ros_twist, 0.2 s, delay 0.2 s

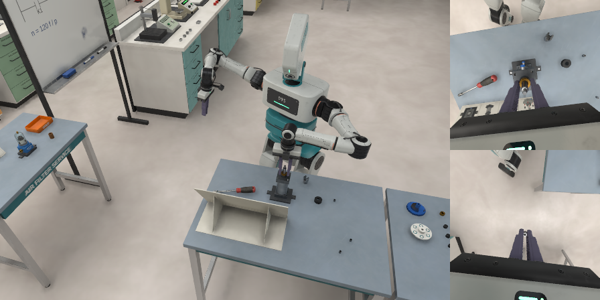R 374 -373 260, 5 -13 -99, 92 39 0, 9. L 376 214 175, 0 0 -100, -48 88 0, 29. Base. Camera 1392 861 1348, -52 -55 -65, -71 71 -3

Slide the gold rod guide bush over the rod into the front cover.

right_twist: {linear: {x: 0.000, y: 0.000, z: 0.000}, angular: {x: 0.00, y: 0.00, z: 0.00}}
right_gripper: {position: 0.000}
left_twist: {linear: {x: 0.000, y: 0.000, z: 0.000}, angular: {x: 0.00, y: 0.00, z: 0.00}}
left_gripper: {position: 0.044}
cmd_vel: {linear: {x: 0.000, y: 0.000}, angular: {z: 0.00}}
